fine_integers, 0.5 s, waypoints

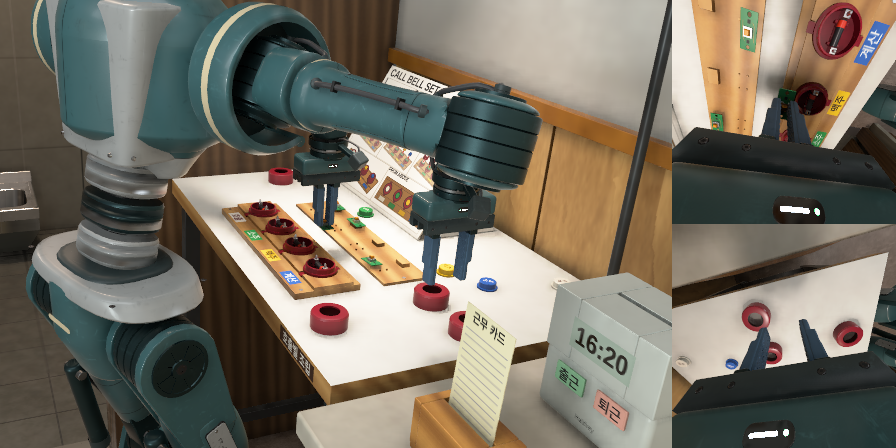R 280 -355 117, 0 0 -100, -94 34 0, 42. L 364 -22 74, 1 0 -100, -94 34 -1, 11. Base. Camera -546 -920 575, 67 64 -37, 71 -70 7
27987,-35549,11673,-18030,25680,22,4189,36363,-2176,7356,-17996,25686,-130,1084,0,0,0

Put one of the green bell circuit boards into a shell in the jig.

27991,-35531,11648,-18030,25684,8,4189,32031,-553,6139,-18036,25716,-26,597,-1,8,-1
